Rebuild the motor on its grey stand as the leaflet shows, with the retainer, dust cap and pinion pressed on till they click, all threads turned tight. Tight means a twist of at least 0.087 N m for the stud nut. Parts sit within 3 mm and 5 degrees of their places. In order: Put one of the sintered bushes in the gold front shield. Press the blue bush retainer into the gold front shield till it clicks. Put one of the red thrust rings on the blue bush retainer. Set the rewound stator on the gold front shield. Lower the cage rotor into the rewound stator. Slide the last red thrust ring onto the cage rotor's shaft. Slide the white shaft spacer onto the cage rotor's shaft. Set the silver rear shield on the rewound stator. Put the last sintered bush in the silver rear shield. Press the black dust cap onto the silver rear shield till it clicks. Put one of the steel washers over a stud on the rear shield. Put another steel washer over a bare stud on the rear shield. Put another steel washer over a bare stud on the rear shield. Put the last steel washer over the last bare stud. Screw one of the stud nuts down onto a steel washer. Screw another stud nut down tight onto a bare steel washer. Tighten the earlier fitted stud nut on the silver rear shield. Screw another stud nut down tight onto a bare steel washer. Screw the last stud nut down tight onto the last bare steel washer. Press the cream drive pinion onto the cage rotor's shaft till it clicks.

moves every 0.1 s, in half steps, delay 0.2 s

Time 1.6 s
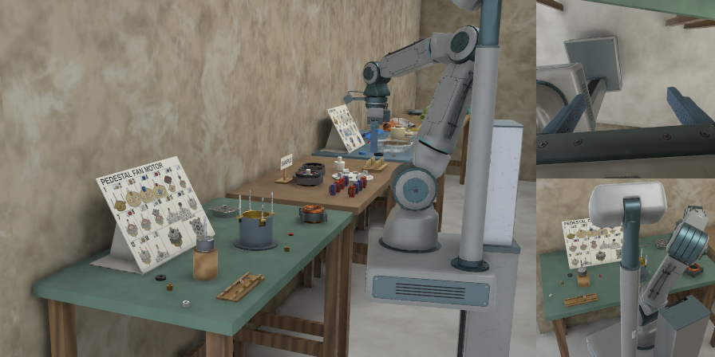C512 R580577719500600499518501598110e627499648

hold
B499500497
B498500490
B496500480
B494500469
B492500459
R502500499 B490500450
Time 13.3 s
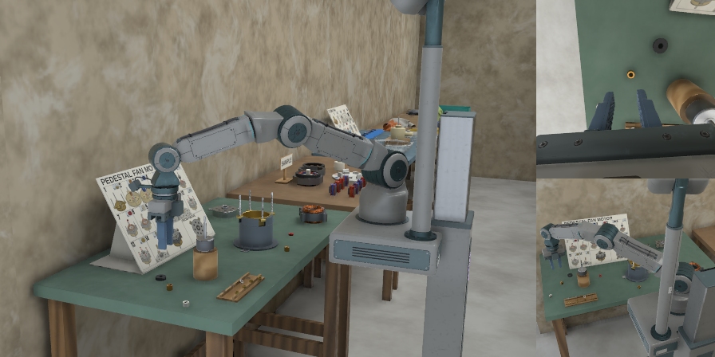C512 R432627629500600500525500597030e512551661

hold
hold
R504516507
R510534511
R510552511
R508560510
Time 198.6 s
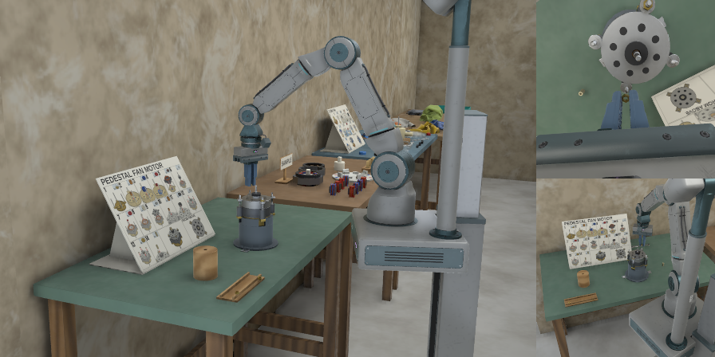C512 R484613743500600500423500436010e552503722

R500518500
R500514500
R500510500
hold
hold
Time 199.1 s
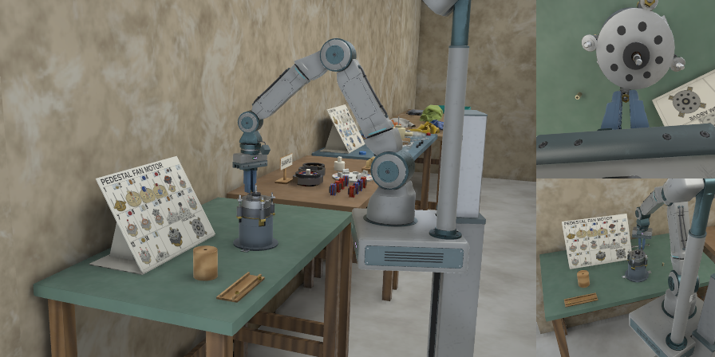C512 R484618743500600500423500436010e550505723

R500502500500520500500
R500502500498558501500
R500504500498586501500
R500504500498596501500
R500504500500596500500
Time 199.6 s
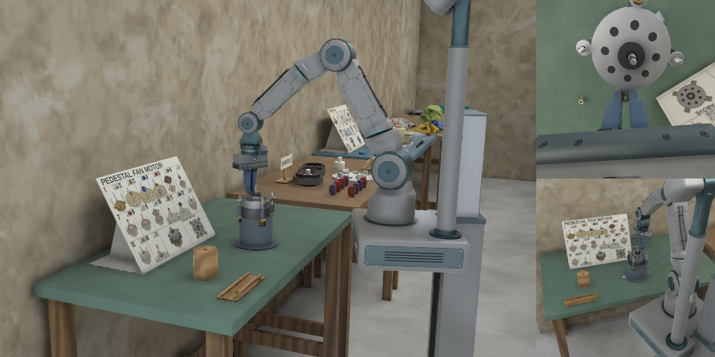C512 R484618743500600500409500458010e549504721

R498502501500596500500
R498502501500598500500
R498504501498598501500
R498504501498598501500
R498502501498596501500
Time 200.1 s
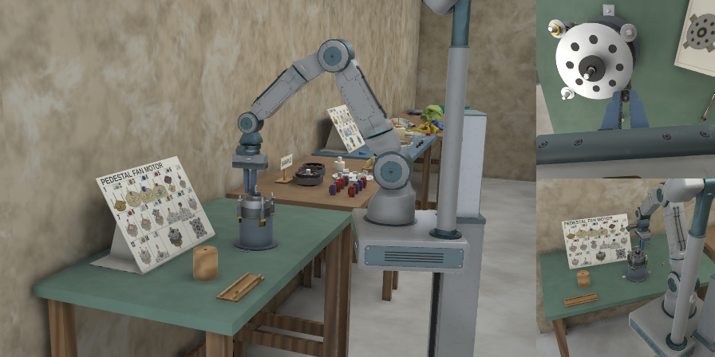C512 R484618743500600500410500543010e547505716

R500502500500596500500
R500502500500598500500
R498504501500598500500
R498504501498596501500
R500504500498596501500
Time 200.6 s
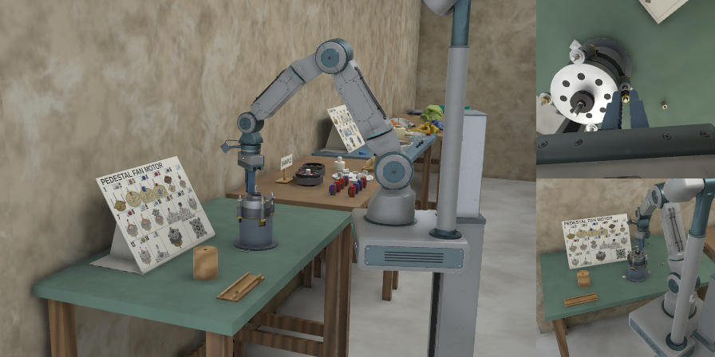C512 R484618743500600500476500597010e545505711

R500504500500596500500
R500504500500596500500
R500504500498598501500
R500504500498598501500
R500504500500596500500
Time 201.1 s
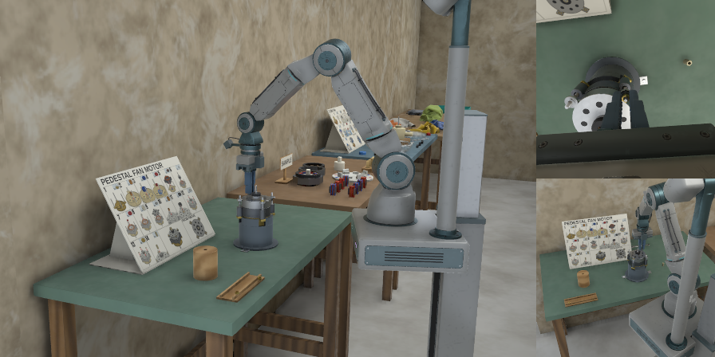C512 R484618744500600500558500581010e543506706

R500504500500596500500
R500504500500596500500
R500502500498596501500
R500502500498598501500
R500502500500598500500
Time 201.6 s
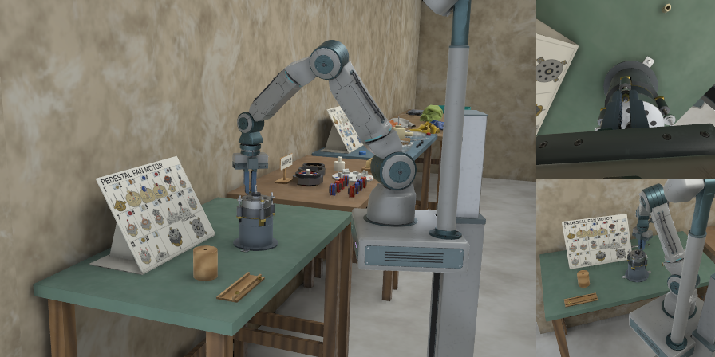C512 R484618744500600500600500507010e540508700

R500502500500596500500
R499504498501596502500
R499504498501596502500
R499504498500596500500
R499504498498596501500
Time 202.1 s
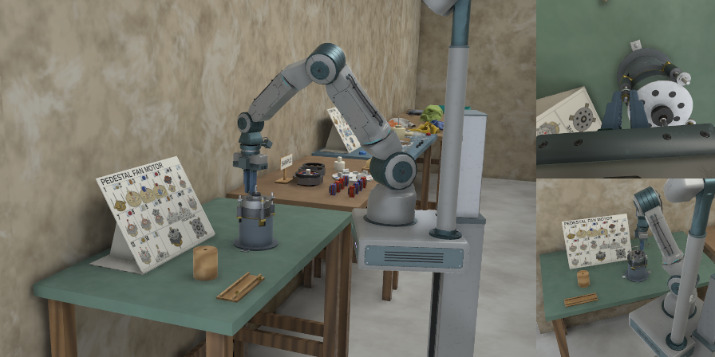C512 R484618744500600500569500428010e537511692

R499504498498572501500
R499502498500536500500
hold
hold
R499502498500498500510
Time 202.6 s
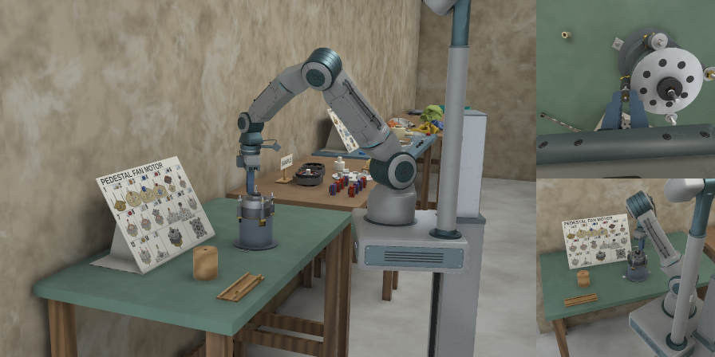C512 R484618744500600500517500401010e534514687

hold
R500502500
R501500502500472500500
R500500500499430498500
R501498502499400498500
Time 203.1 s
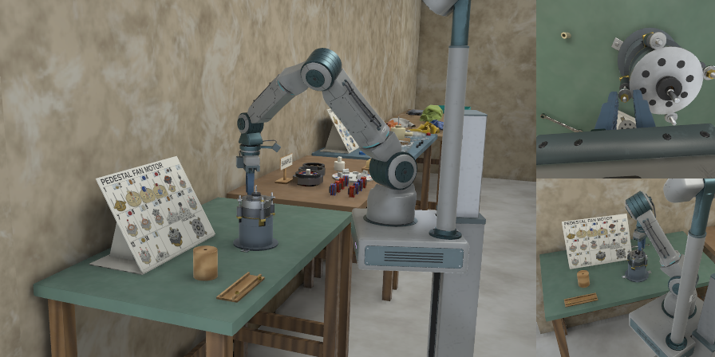C512 R484618743500600501519501402020e535513688

R501500502500392500500
R500500500500390500500
R500498500499390498500
R500498500501390497500
R501500502502390499500
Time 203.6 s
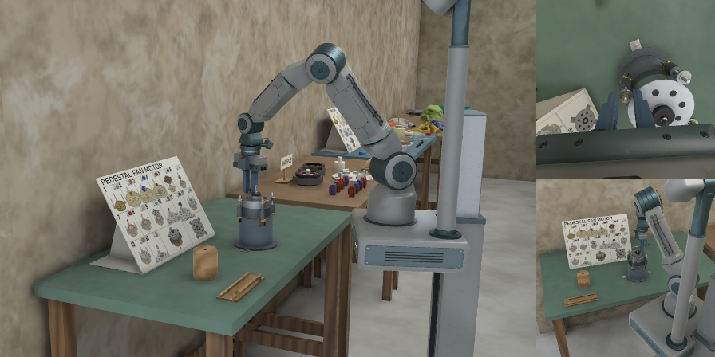C512 R484618743500600500590500456020e539509697

R500500500500392500500
R500500500499392498500
R500500500501390497500
R500498500502390499500e511494520
R500498500500390500500
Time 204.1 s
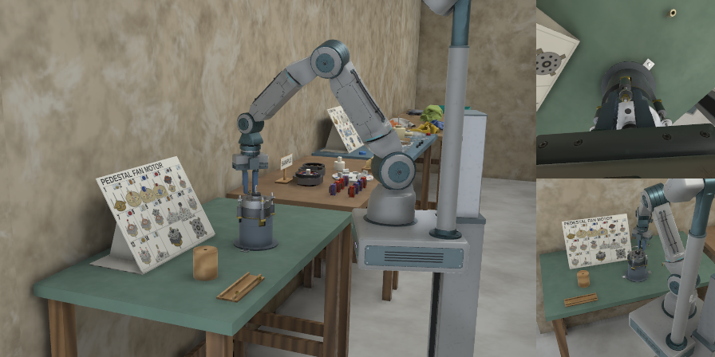C512 R484618744501600501585499552020e543506705

R500500500499390498500
R501500502501390497500
R500500500502392499500
R500500500500392500500
R500500500501390497500
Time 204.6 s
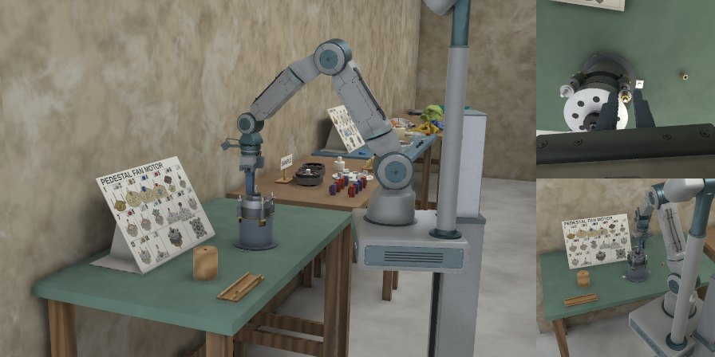C512 R484618744500600501501499600020e546505712

R500500500501390497500
R500500500500390500500
R500498500500390500500
R500498500502390499500
R500500500502390499500
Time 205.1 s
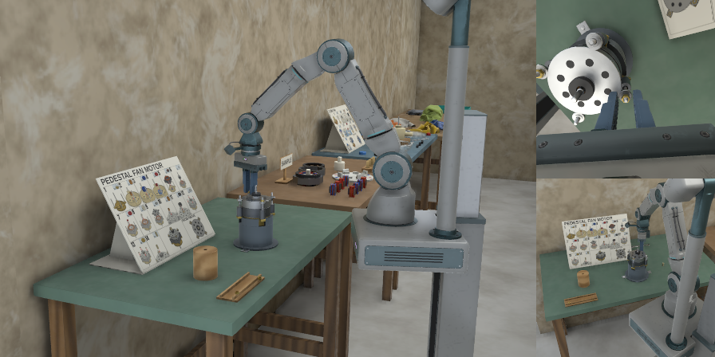C512 R484618744499600501416499555020e548504719

R500500500501392497500
R500500500501392497500
R500500500500390500500
R500500500500418500500e504500513
R501500502500462500500
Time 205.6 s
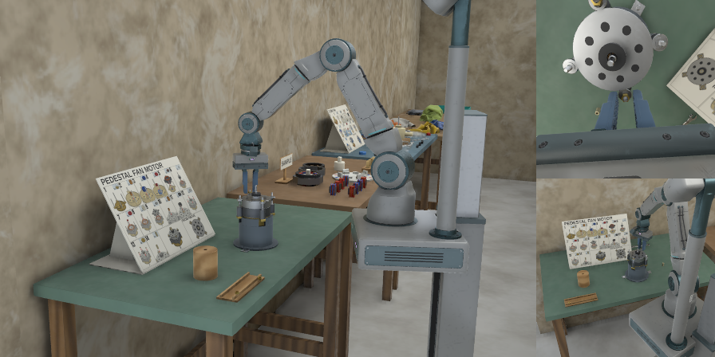C512 R484618743500600501409500459020e550505725

R499500498
hold
R500500500500500500489
R500500500
hold
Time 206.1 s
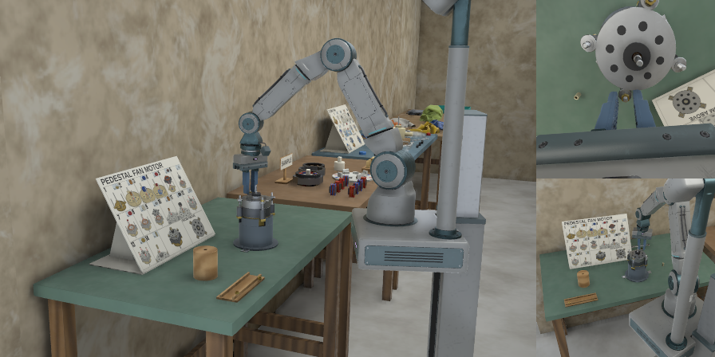C512 R484618744499600500423500436019e550504725

R500500500500528500500
R500500500498572501500
R500500500498600501500
R500500500498610501500
R500500500498610501500
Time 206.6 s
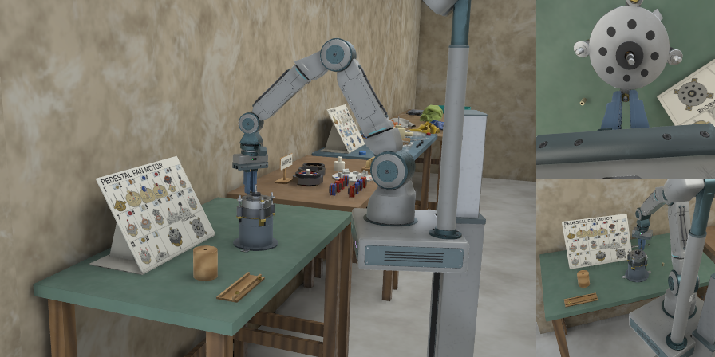C512 R484618744499600500407499464010e550504723

R500500500498610501500
R500500500498610501500
R500500500498610501500
R500500500498610501500
R500500500498610501500
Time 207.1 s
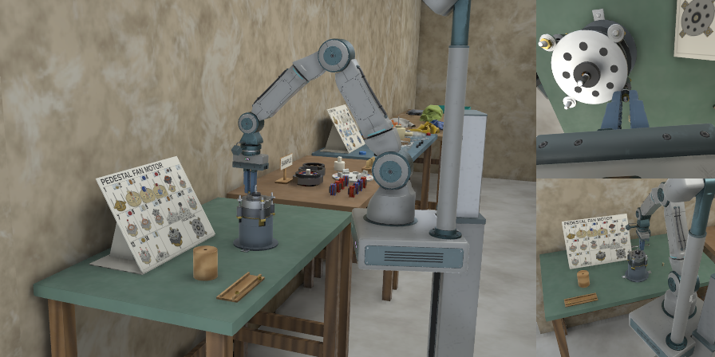C512 R484618744499600500420500560010e548504717

R500500500500610500500
R500500500500608500500
R500500500498608501500e488504470
R500500500499610503500
R500500500498610501500
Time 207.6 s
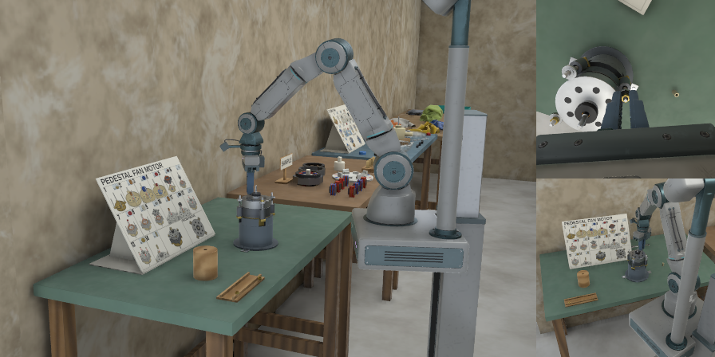C512 R484618744499600500508500600010e545505711

R500500500498610501500
R501500502498610501500
R501500502499610503500
R501502502499610503500
R501502502498610501500
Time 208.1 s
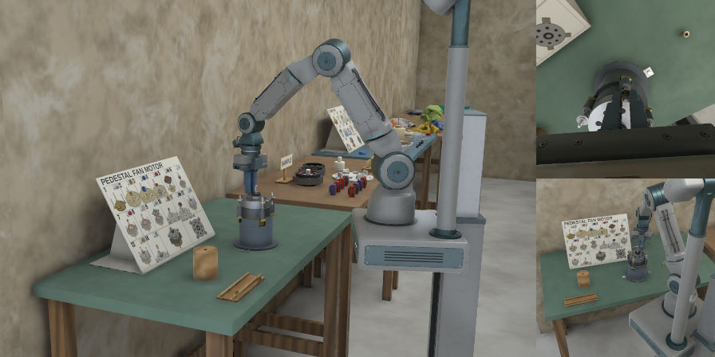C512 R484618744499600500589500546010e542506704

R501502502498610501500
R501502502500608500500e481516462
R501502502500608500500
R501502502498610501500
R501502502498610501500
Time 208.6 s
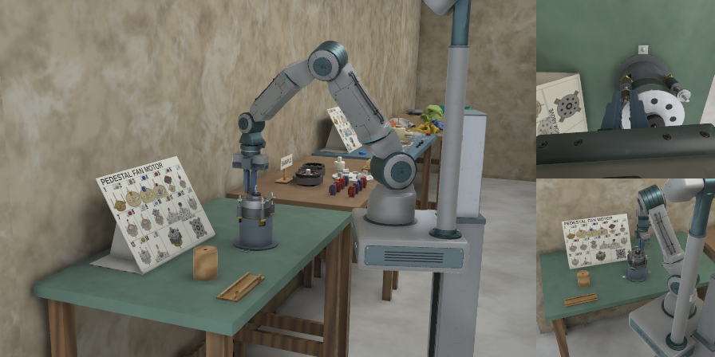C512 R484618744499600500587501450010e538510695

R501502502500610500500
R501502502500582500500
R501502502500538500500
hold
hold
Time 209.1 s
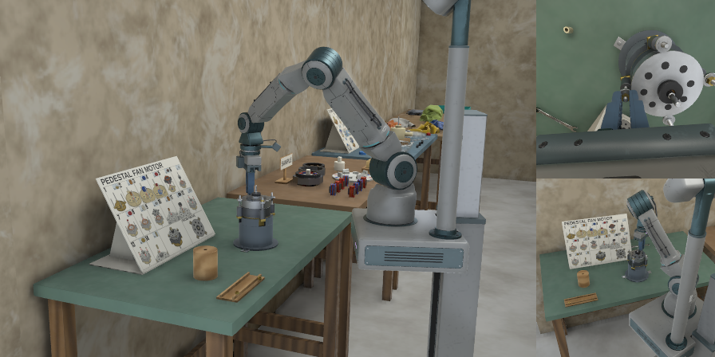C512 R484618744499600500518500402010e534513688

R501502502502500499510
hold
hold
hold
R500498500500488500500
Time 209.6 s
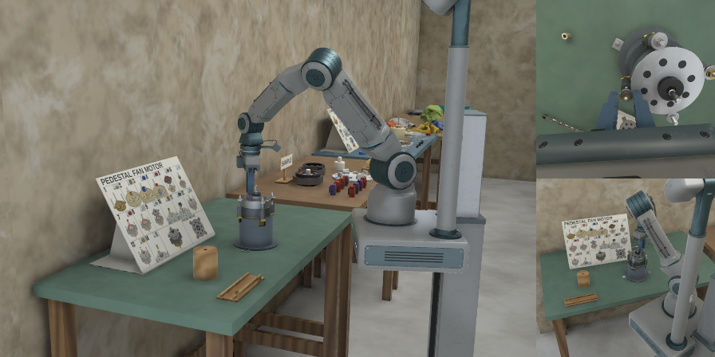C512 R484618744500600501517501401020e534514688

R500498500500450500500
R500500500500412500500
R500500500502394499500
R500500500502390499500
R499498498502390499500
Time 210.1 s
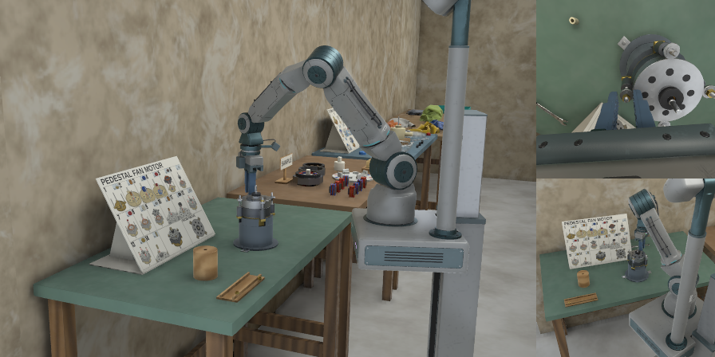C512 R484618744500600500557501418020e537510693

R500498500502390499500
R500500500501390497500e511490528
R500500500501390497500
R500500500499390498500
R500498500500392500500
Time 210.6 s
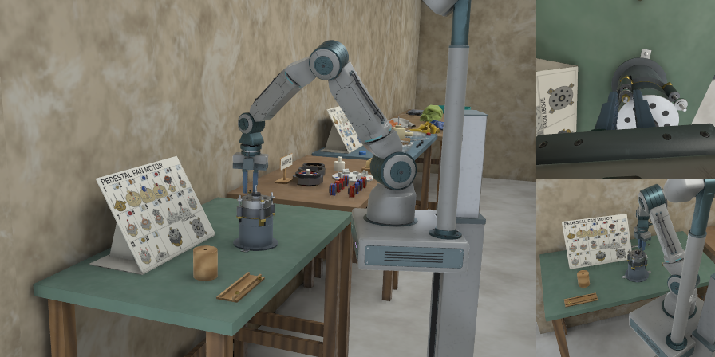C512 R484618744499600501600500505020e541507701

R500498500502392499500
R500500500502390499500
R500500500502390499500
R500500500502390499500
R500500500501390497500
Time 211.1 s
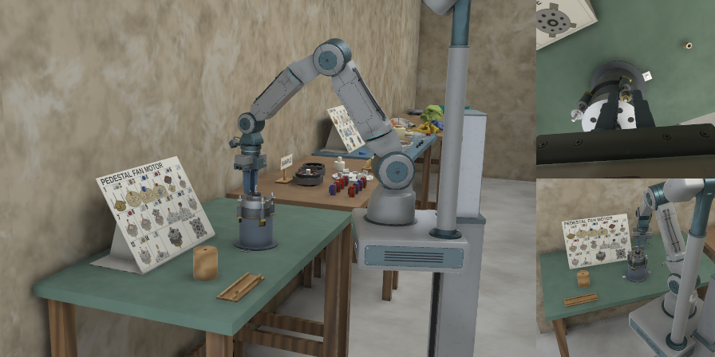C512 R484618744499600501550500587020e545505709

R500500500501392497500
R500500500502392499500
R502500499502390499500e507498517
R500500500502390499500
R500500500501390497500
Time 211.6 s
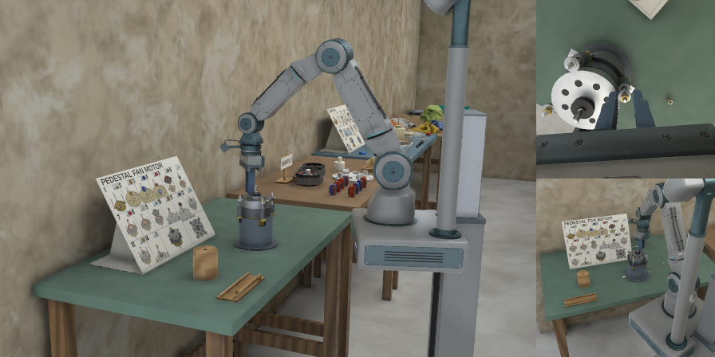C512 R484618744499600501453499588020e547504715

R500498500502390499500
R500498500500390500500
R500500500502390499500
R500500500502390499500
R500500500502392499500
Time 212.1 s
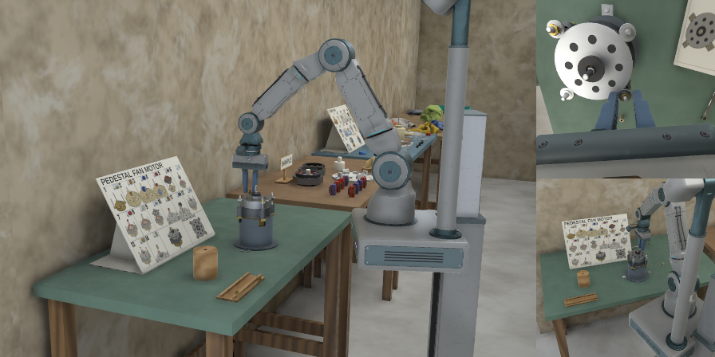C512 R484618744499600500400499508020e549504722

R500500500502402499500
R500500500500440500500
R500500500500478500500
hold
hold
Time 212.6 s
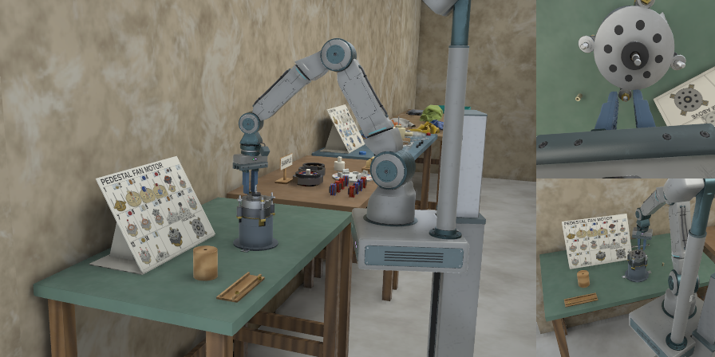C512 R484618744499600500423500436020e551505726

R500500500500500500489
hold
hold
hold
R500500500500512500500
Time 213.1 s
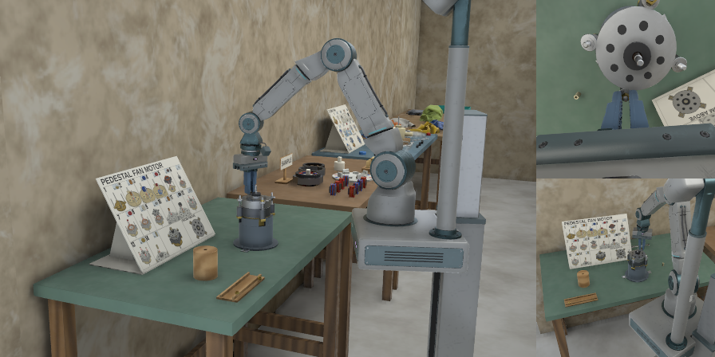C512 R484618744499600501424500435010e551505726

R500500500498550501500
R500500500498588501500
R499500498498606501500
R499500498498610501500
R499500498498610501500
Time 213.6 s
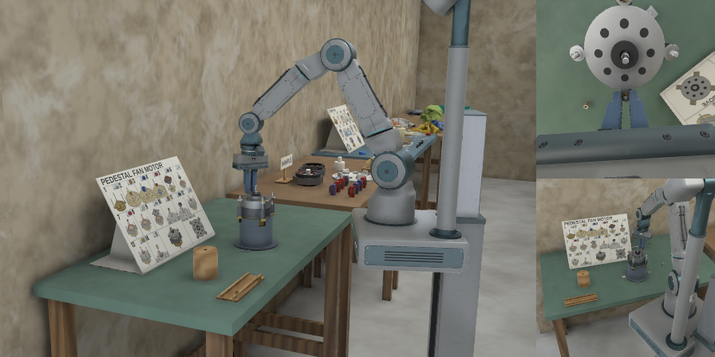C512 R484618744499600500403499474010e550504723

R499500498498610501500
R499500498498610501500e491500471
R499500498499610503500
R499498498499610503500
R497498499496610501500
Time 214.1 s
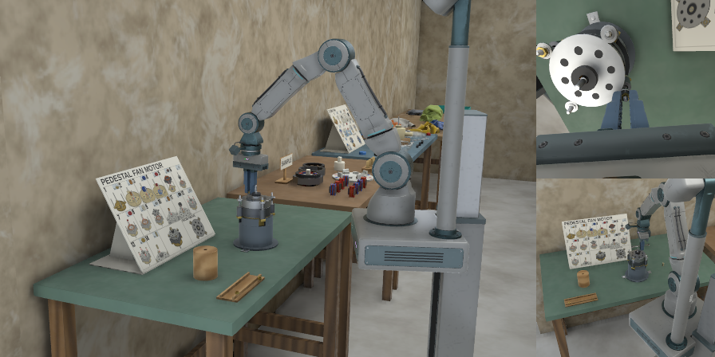C512 R484618744499600500427499568010e547504716

R497498499496608501500
R498498501498608501500
R498498501499610503500
R498498501499610503500
R498498501499610503500
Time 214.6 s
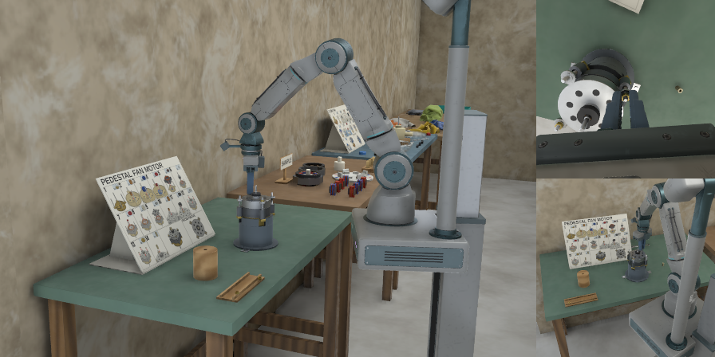C512 R484618743499600500518500598010e545505710

R498498501498610501500
R500498500498610501500e487508466
R500498500499610503500
R500498500499610503500
R500498500498610501500
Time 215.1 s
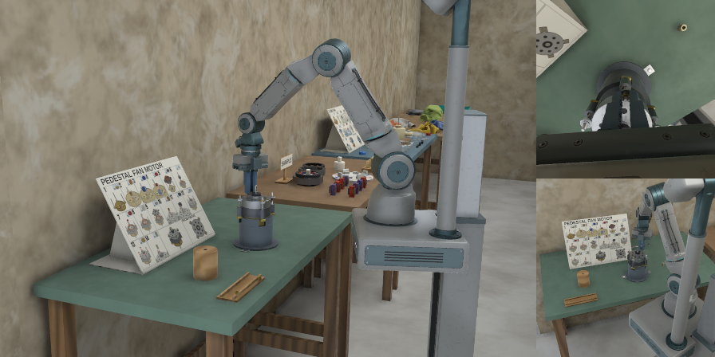C512 R484618743499600501593500537010e542507702

R500498500498608501500
R500500500499608503500
R500500500499610503500
R500500500498610501500
R502500499498610501500e480522458
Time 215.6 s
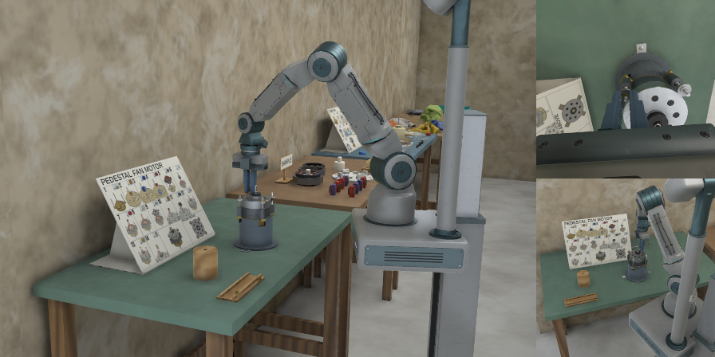C512 R484618743499600501581501442010e538510694

R502500499500600500500
R502498499500560500500
R502498499500520500500
R502500499500502500500
hold
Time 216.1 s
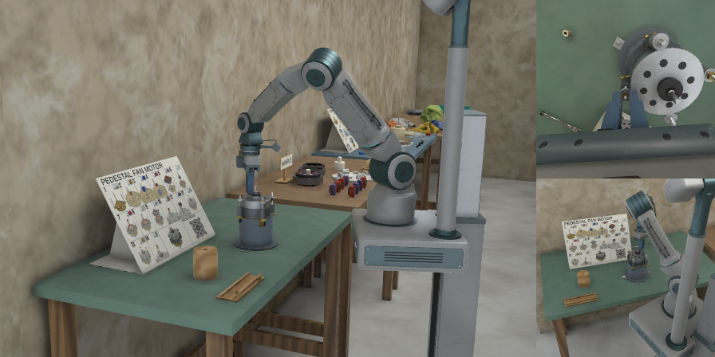C512 R484618744499600500517501401010e535514687

R502500499500500500510
hold
hold
hold
R500500500500488500500
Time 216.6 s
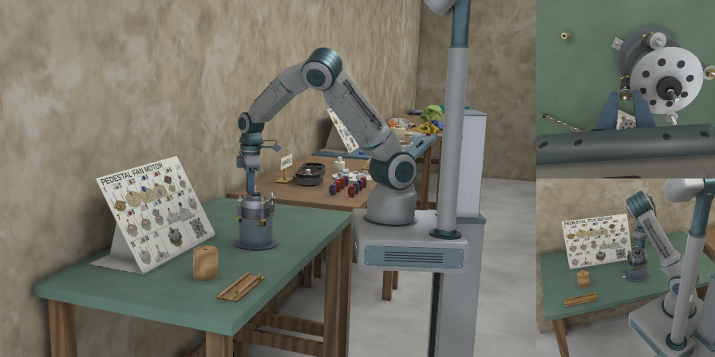C512 R484618743499600501517501401020e535514687

R500498500502450499500
R501498502502412499500
R501500502501394497500
R501500502501390497500
R498500501502390499500
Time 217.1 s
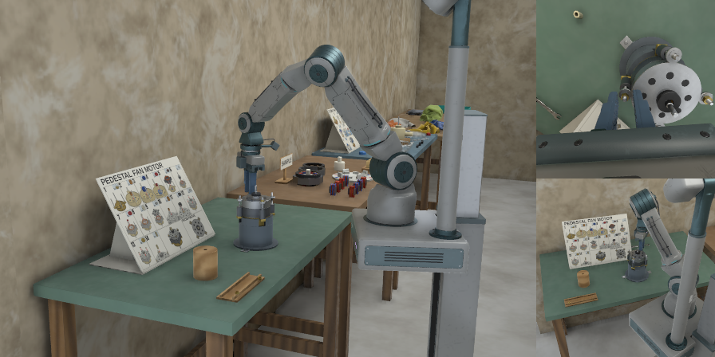C512 R484618744499600501565501424020e537511692

R500498500502390499500
R500498500502390499500
R500500500502392499500
R500500500501392497500
R500500500501390497500
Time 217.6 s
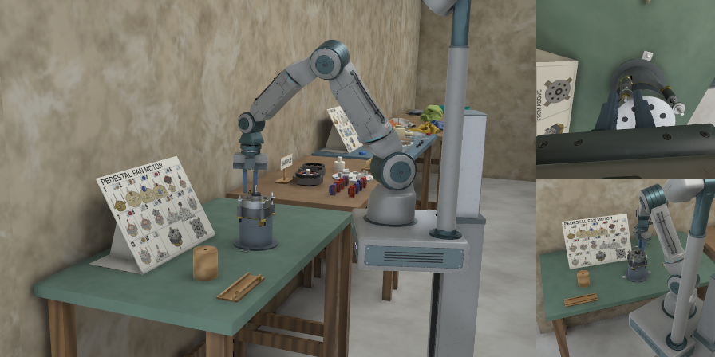C512 R484618744499600501599501514020e542507702

R500500500501390497500
R500500500502390499500
R500498500502390499500
R500500500501390497500
R500500500501392497500
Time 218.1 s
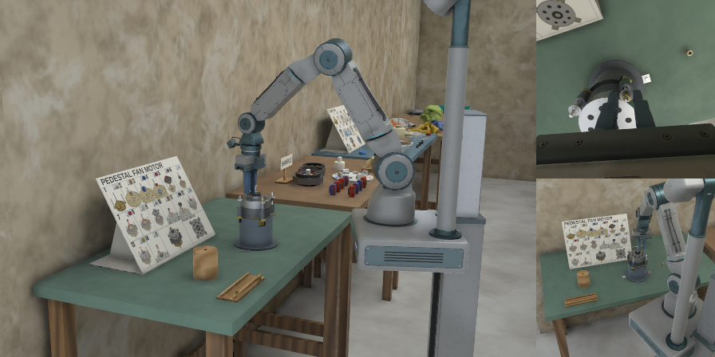C512 R484618743498600501541500591020e545505709

R500500500502392499500e506498519
R502500499502390499500
R502500499502390499500
R501500502501390497500
R500500500501390497500
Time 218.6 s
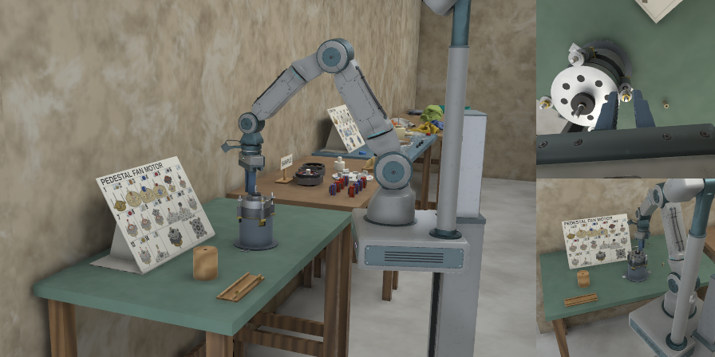C512 R484618743499600500445499583020e547504715

R499500498502390499500
R500500500502390499500
R501498502502390499500
R498500501502392499500
R500500500502392499500
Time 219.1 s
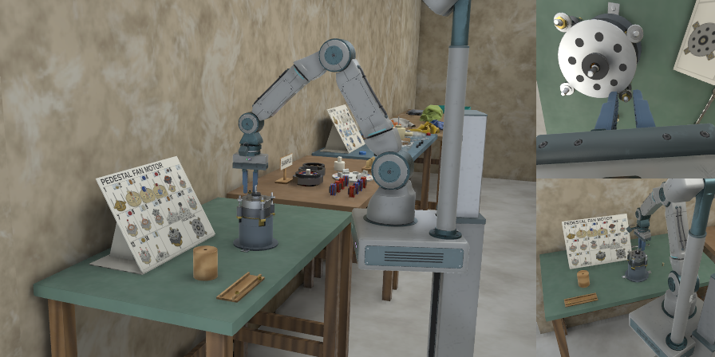C512 R484618743499600500400499497020e549504722

R500500500501400497500
R500500500499438498500
R500500500
hold
hold
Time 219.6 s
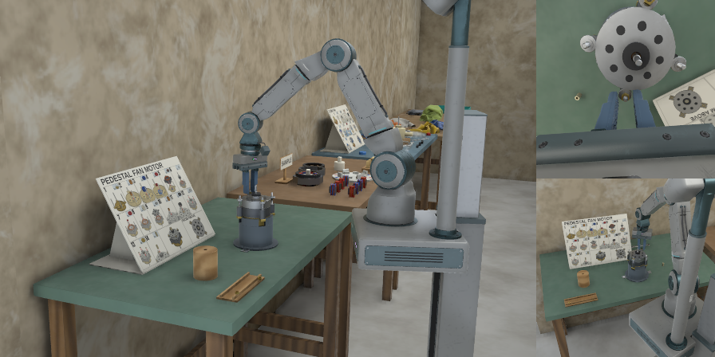C512 R484618743500600500424500435020e551505726

hold
R500500500499500498489
hold
R500500500500500500500
hold
R500500500500510500500
